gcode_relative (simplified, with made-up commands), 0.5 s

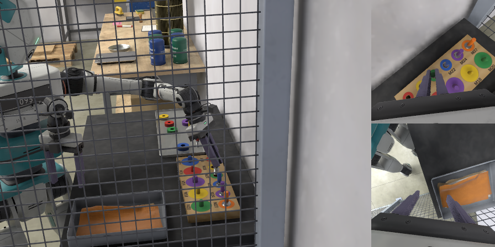R 420 -25 988, 0 0 -100, 88 47 0, 90. L 616 458 937, 40 15 -91, 36 -93 0, 14. Base. Camera 1691 -634 1756, -69 61 -40, 68 73 -5

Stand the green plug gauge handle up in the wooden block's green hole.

T2 G91 G1 X-0.7 Y-0.2 Z-4.1 A0.0 B0.0 C0.0 S0.0
